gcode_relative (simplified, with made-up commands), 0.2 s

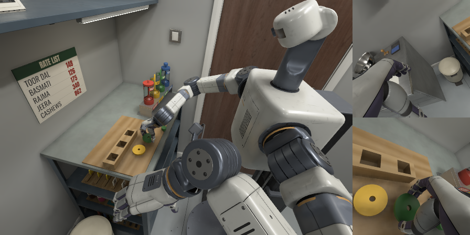R 516 -188 908, 0 1 -100, 77 -63 -1, 58, tips 16 9 125, 24 81 125, 6 83 125, -10 40 58, -21 40 53. L 400 310 1185, 0 0 -100, -100 0 0, 96, tips 15 12 123, 21 -106 124, 4 -106 125, -13 -107 122, -28 -104 102. Base. Camera 350 499 1589, 2 -79 -61, -99 -9 7

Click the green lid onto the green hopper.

T1 G91 G1 X0.3 Y-3.3 Z3.5 A0.0 B0.0 C0.2 S43.5
T1 M100 (ring) -0.4 0.8 -1.0
